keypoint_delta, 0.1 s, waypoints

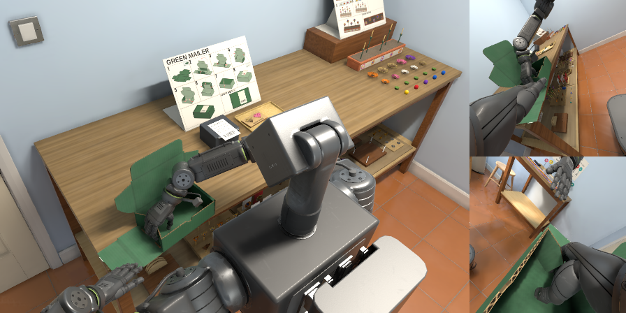R -175 955 691, -1 100 0, -72 -1 -69, 36, tips 11 15 104, 18 65 106, 3 63 105, -10 60 102, -23 61 92. L -228 899 438, 16 98 7, -28 11 -95, 25, tips 47 -87 62, 22 -121 81, 4 -129 85, -15 -121 82, -33 -102 74. Base. Camera 1770, 4 67 74, 100 -5 0

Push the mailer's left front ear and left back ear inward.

R502512499491500489513500510t503509499i500494500m501498500r500500500l499502500 L500501501501499503498501495t500500500i500501501m500500500r500500500l499498497 B500500500
